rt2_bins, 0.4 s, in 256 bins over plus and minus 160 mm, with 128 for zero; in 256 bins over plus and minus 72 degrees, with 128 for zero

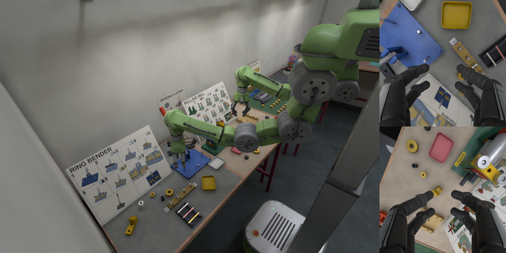R 475 -71 193, 0 1 -100, 82 58 1, 31, tips 18 -24 147, 18 23 147, -18 23 146, -18 -24 147. L 488 433 148, 0 -1 -100, -72 70 -1, 49, tips 19 33 147, 18 -32 146, -18 -32 146, -18 32 146. Base. Camera -63 849 841, 61 -55 -58, -71 -71 -7

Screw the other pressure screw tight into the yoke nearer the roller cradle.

0 115 79 120 128 128 155 192 128 128 128 128 128 128 128 128 128 128 128 128 128 128 128 128 128 128 155 128 128 128 128 128 128 128 128 128 128 128 128 128 128 128
